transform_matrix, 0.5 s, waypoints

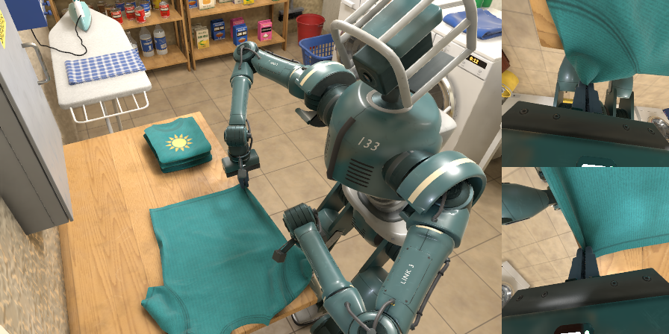R 265 -289 27, -10 0 -100, 99 -10 -10, 4. L 217 69 49, -32 0 -95, -8 -100 3, 3. Base. Camera 622 536 928, -31 -67 -68, -91 42 0
right matrix: 0.102 0.990 -0.096 0.265 0.995 -0.102 0.003 -0.289 -0.007 -0.096 -0.995 0.027; gripper: 0.004
left matrix: 0.942 -0.085 -0.325 0.217 -0.091 -0.996 -0.004 0.069 -0.323 0.033 -0.946 0.049; gripper: 0.003
base: 0.000 0.000 0.000

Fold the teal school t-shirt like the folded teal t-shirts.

right matrix: 0.108 0.983 -0.150 0.272 0.994 -0.110 -0.002 -0.288 -0.018 -0.149 -0.989 0.036; gripper: 0.005
left matrix: 0.931 -0.084 -0.355 0.241 -0.091 -0.996 -0.002 0.067 -0.354 0.034 -0.935 0.078; gripper: 0.005
